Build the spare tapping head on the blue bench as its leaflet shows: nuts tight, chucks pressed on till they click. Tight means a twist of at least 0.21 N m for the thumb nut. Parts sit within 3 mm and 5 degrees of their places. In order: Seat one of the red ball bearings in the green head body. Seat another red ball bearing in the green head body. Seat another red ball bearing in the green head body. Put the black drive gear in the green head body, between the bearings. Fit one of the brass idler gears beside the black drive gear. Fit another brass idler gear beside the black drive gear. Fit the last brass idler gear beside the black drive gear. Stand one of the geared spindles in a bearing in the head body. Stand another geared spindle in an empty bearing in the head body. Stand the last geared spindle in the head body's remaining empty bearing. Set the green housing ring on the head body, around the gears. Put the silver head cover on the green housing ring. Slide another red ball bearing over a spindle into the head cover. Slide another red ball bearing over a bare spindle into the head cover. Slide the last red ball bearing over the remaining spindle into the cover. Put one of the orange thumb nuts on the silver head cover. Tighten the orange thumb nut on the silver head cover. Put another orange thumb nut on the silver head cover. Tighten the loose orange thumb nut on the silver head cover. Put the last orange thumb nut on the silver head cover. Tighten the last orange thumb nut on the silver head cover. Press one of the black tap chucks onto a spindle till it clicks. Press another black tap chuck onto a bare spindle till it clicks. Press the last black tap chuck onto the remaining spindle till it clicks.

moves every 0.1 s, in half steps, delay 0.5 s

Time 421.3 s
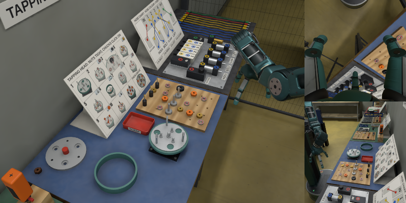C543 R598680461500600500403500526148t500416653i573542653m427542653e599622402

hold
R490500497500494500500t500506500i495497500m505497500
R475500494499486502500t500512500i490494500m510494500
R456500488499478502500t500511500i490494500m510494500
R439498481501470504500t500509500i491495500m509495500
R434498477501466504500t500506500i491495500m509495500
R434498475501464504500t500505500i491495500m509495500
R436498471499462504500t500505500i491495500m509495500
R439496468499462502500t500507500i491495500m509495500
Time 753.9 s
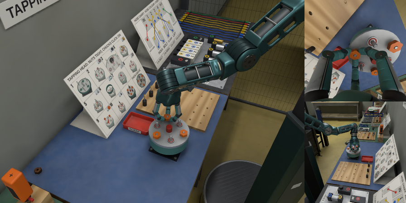C543 R514687433499600500475500403023t500480652i517510652m483510652e573620437

R502498501500490500500t500506497i492495496m508495496
R502500501500452500500t500499500i501500500m499500500
R502500501497412501500t500499500
R502500501497394501500t500498500i501501500m499501500
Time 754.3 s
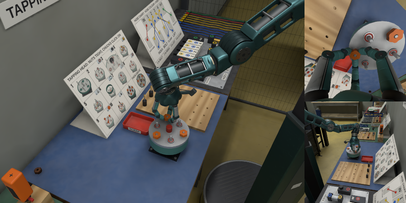C543 R514687433500600500457500410023t500480652i517510652m483510652e567612437

R502500501500390500500t500498500i501501500m499501500
R500500500502390501500t500497499i502501499m498501499
R500500500501390503500m498501499
R500500500499390502500t500499500i502501500
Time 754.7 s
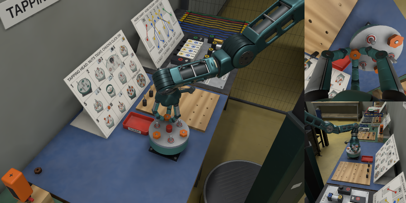C543 R514687433500600500479500402026t500478652i518510652m481511652e570616437

R501500503499390502500i502501501
R501500503499390502500t500500501i502501501m499500501
R502502501499400502500t500502500i499499500m500500501
R497500501499438502500t500505500i496498500m506497501
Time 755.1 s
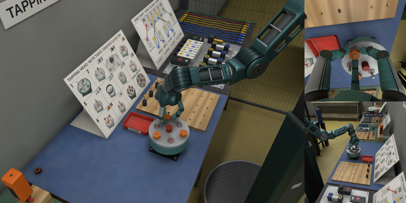C543 R514687433501600500556499417031t500475652i520511652m479512652e584630440

Rt500505500m508495500
Rt500499500i497498500m505497500
R502500501498504499500t500501500i499500500m502499499
Rt500511495i489494494m513493493
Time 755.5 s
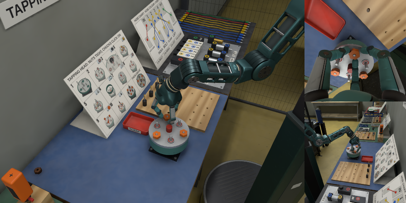C543 R514687433501600501599499484034t500475653i521512652m478513652e594637447

R500500500500504500500t500521491i478487487m523487486
Rt500523488i475485484m526485483
Rt500519491i481488489m521488487
Rt500521490i478487487m524486485
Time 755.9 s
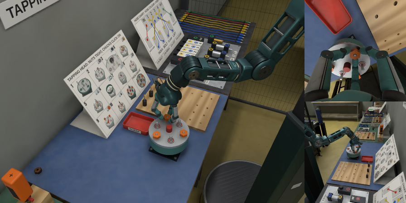C543 R514687433500600500600500502028t500476653i519511653m481511653e595638449

Rt500523488i476485484m526485483
Rt500525486i473484481m529483480
Rm528483480
Ri473484482
Rt500525487i473484482
hold
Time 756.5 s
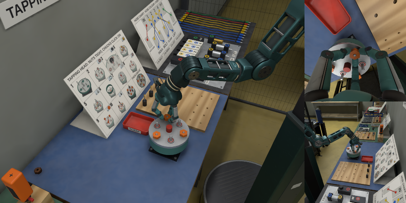C543 R514687433500600500600500500023t500479652i517510651m484510652e595638449

hold
R499498502500544500500
R499498502500590500500
R498498499500608500500i475484482m529482480
R498498499500608500500i475484483m529482480
R500498500500610500500i474484482m528482480
R500498500502610501500i474484482m528482480
R500498500503610499500i474484482m528482480
R500500500500500500500i474483482m529482480
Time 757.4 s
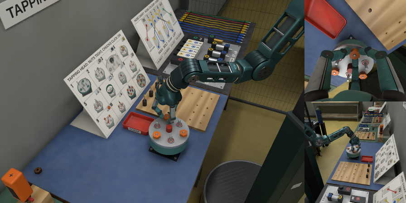C543 R514687433500600500595500469023t500479652i516509651m483510652e594637447

Ri474483482m529482480
Ri474483482m528482480
Ri475484482m529482480
Ri475484482m529482480
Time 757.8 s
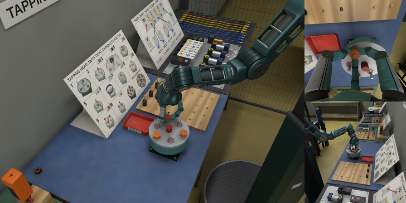C543 R514687433500600499544500410023t500480652i516509651m483510652e584630440

Rt500523488i476484483m527482481
Rt500511495i487492493m514491493
Rt500499500i499500500m500500501
Ri501500500m499500500
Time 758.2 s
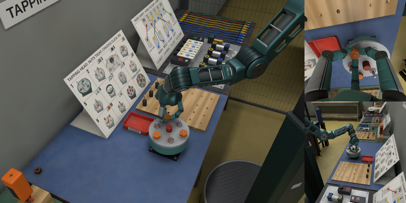C543 R514687433500600499543500410023t500480652i516509651m483510652e584630440

Rt500499500i501501500m499501500
Rt500499500i501501500m499501499
Rt500497499i502501499m498501499
hold
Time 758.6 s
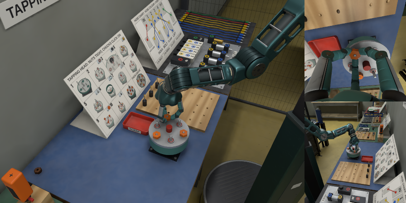C543 R514687433500600499543500410023t500479652i516509651m483510652e584630440

Rt500499500
Ri501501501m498501501
Ri502501501m499501500
Rt500499500i502501501
hold
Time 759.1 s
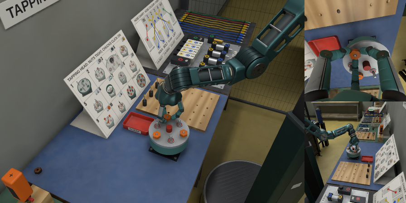C543 R514687433500600499544500410030t500476652i519511651m480512652e584630440

hold
R501484503t500502499i498499499m502499499
R501462504t500508497i490494496m510494496
R497454524503502499500t500501500i498499500m502499500
R493462550t500507498i491495496m509495496
R490480577500502500500t500497502i505503502m496503502
R490498598
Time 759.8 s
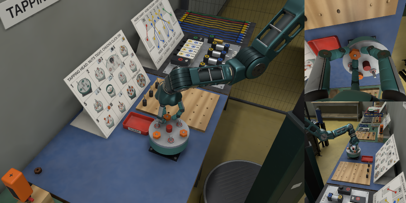C543 R514687433500600499544500410034t500474652i522513652m478513652e584630440

R488510605500502500500
R487514607
R488512605500502500500
R488512605i500500501
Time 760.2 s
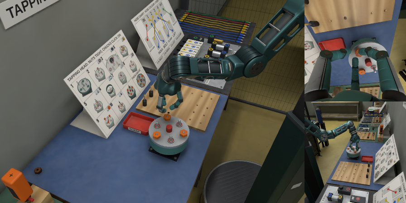C543 R513679440500600500543500410019t500480650i515508649m485508649e583630442

R487512607
R488512605502502501500
R488512605
R487512607
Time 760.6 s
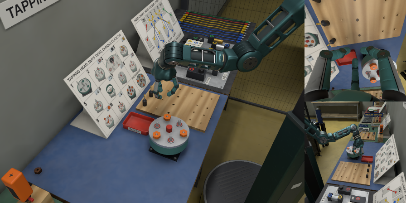C543 R510681463500600500542500409031t500476652i521512652m480512652e583631452

R489522595499502502500
R490538577
R495552549502502501500
R498558520502502501500
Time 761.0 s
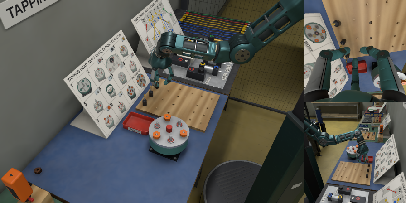C543 R507683486501600500541500409031t500476652i521512653m480512652e580629462

R499544502
R501520498
hold
hold
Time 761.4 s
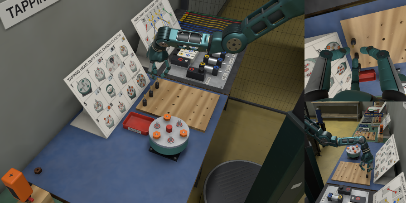C543 R505690505500600499540499408031t500476652i521512653m480512652e576624472

R500500500
R500510500
R500520500
R502528501
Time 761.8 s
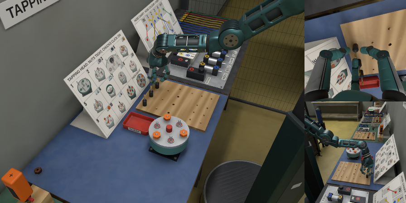C543 R505697506500600500539500408031t500476652i521512653m480512652e573621474

R502528501
R502522501
R500512500
R500506500
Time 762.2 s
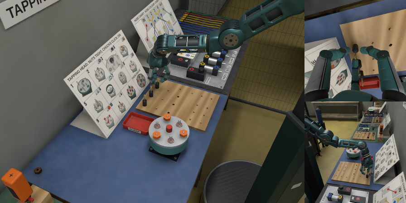C543 R505699506500600500539500408031t500476652i521512653m480512652e573621474

R500502500
hold
Rt500502501i497498500m501499501
Rt500505501i495497500m503498501
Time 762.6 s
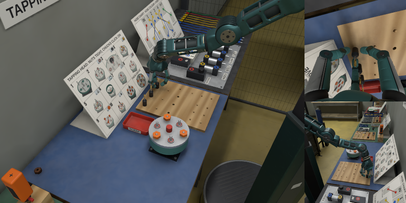C543 R505704506500600500539500408031t500476652i521512653m480512652e570618475

Rt500505500m504498500
Rt500507500i495497500m505497500
Rt500506500i495497500m505497500
Rt500506500i495497500m505497500
Rt500500499i499499499m503498499
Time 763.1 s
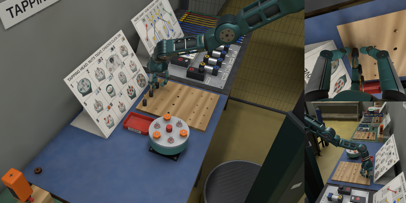C543 R505704506500600500539500408029t500477653i519511653m480512653e569617475

Rt500510495i489493493m510494494
Rt500518490i479488486m520489487
hold
Rt500516492i481489488
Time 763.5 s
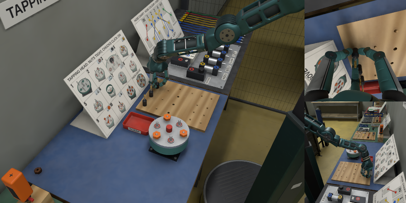C543 R505704506500600500539500408017t500484654i515508653m485509653e569617475

hold
hold
R500478500
R499452497
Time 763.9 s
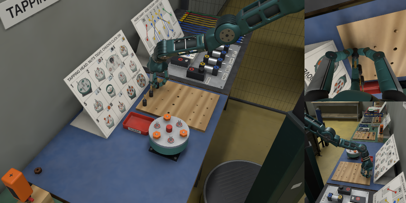C543 R505705506500600500539500408014t500485652i513508652m487508652e569617475

R500432485
R502424467t500518491i478487486m520488487
R501440437t500520489i476486484m523487485
R498460413t500522487i474485481m525485482
R496474400
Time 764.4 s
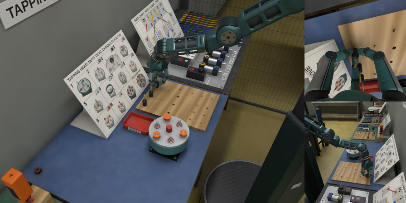C543 R505701506500600500539500408014t500485652i513508652m487508652e571619475

R497476398i474485482
R498478399t500521488
R498478399
R498476399
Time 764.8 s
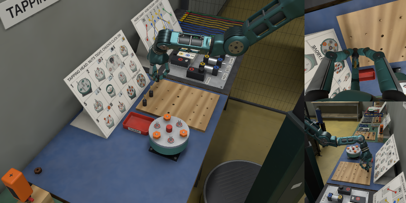C543 R505688497500600500539500408013t500486652i513507652m487508652e577626470

R498476399
R498478399
R497478398
R497476398
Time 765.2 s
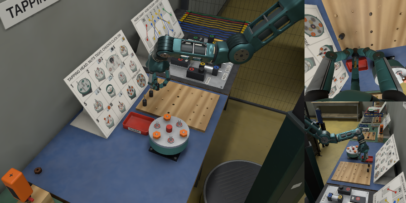C543 R505683475500600500539500408013t500486652i513507652m487508652e578628460

R498478399
R499482403
R499488411
R499506437
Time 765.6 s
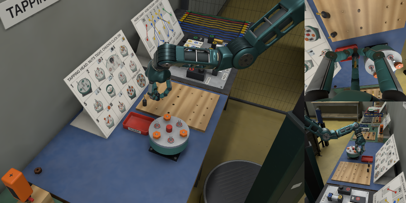C543 R504678453500600500539500408013t500486652i513507652m487508652e577626449

R501524465
R500520485
hold
hold
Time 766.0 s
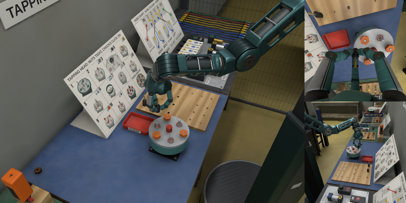C543 R504674431500600500539500408013t500486652i513507652m487508652e573620438

hold
hold
hold
R499502502
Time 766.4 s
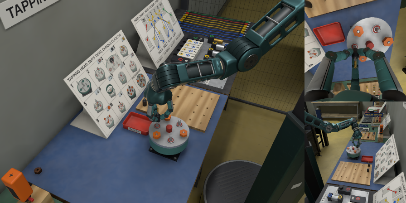C543 R504677424500600500539500408013t500486652i513507652m487508652e572616433

R499506502
R497510501
R500510500
R500510500
R500512500
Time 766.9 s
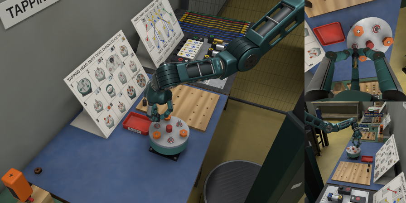C543 R504677424500600500539500408013t500486652i513507652m487508652e572617433

R500512500
R502510501
R502510501
R500512500
